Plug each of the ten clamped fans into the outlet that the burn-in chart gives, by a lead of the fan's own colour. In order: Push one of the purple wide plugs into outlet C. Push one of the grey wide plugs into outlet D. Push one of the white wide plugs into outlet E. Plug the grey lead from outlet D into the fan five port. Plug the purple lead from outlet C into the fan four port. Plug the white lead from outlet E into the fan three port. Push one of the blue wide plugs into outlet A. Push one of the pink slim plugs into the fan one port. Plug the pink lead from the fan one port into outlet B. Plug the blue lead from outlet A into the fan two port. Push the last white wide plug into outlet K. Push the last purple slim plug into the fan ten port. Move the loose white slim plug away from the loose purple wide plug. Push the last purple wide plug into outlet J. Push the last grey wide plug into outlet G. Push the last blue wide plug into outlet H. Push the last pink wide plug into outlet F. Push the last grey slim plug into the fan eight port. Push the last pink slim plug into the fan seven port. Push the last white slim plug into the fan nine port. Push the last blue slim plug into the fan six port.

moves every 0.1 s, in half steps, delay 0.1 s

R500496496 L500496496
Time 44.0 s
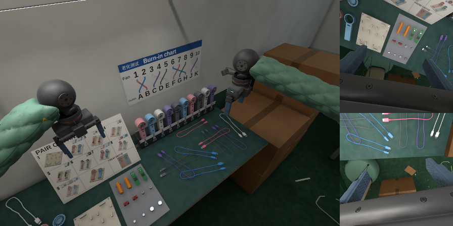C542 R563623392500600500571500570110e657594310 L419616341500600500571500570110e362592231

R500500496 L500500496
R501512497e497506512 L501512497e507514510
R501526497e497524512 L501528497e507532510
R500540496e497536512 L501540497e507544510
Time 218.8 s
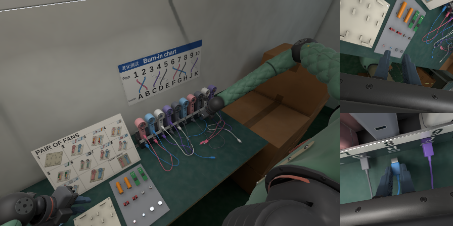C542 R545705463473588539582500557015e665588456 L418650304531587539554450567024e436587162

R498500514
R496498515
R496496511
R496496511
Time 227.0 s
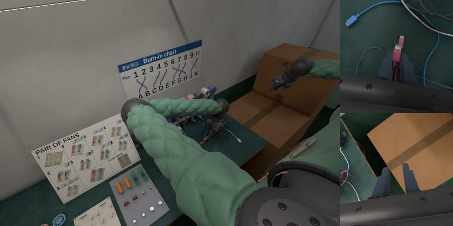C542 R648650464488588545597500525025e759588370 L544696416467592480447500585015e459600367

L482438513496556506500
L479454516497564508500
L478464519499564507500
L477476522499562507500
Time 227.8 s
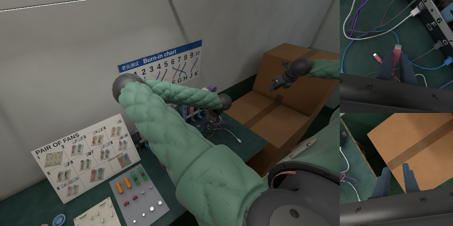C542 R648650464488588545597500525025e759588370 L534685427456588516535500594015e457577369

L465530544500564500500
L462536548502564499500
L463542550502558499500
L464548547502546499500
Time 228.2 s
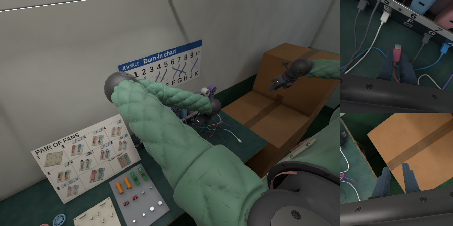C542 R648650464488588545597500525025e759588370 L526693438468588534574500568015e452576365

L468550541500530500500
L476544533500514500500
L482536524
L490520511502500499500
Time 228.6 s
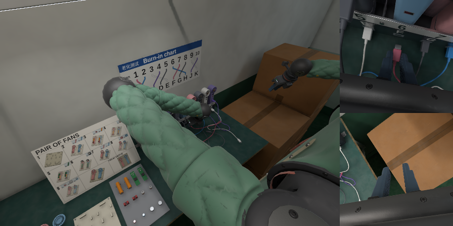C542 R648650464488588545597500525025e759588370 L521703446473588538582501557015e451581365

hold
hold
L500496496
hold
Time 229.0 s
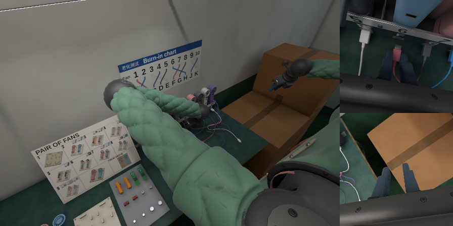C542 R648650464488588545597500525025e759588369 L520704446473588539582500557015e451582365

hold
L495498502
L489496505
L487496506
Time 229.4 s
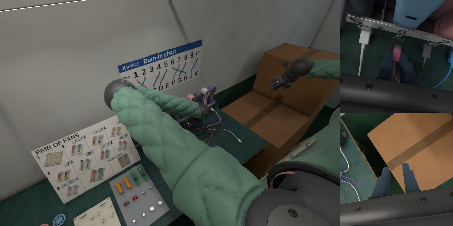C542 R648650464488588545597500525025e759588370 L519704447473588539582500557015e451582365

L490496507
L493496508
L492496510
L491496513
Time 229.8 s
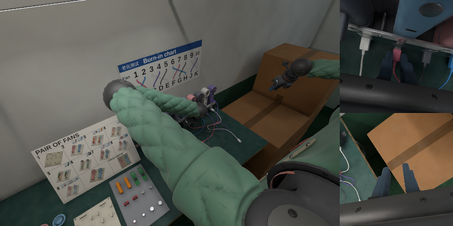C542 R648650464488588545597500525025e759588370 L518704449473588538582500557015e451582364

L487496515
L489498514
hold
L498498501
